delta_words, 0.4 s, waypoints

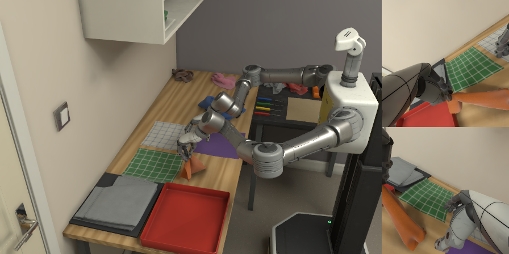R 35 1059 1597, -6 98 -20, -97 -1 25, 79, tips 11 3 134, 25 99 136, 6 98 136, -11 98 132. L -14 1028 1408, 1 100 0, 99 -1 -15, 0, tips 17 -44 135, 26 -54 136, 9 -57 136, -11 -52 132. Base. Camera 1195, 0 53 85, 100 0 0

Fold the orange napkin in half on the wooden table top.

R right 8 down 18 near 9 tipnear 6 cw 3 tipleft 2 close 1t500501500i500500500m500500500r500500500 L right 0t506453472i492526487m496515492r500500500
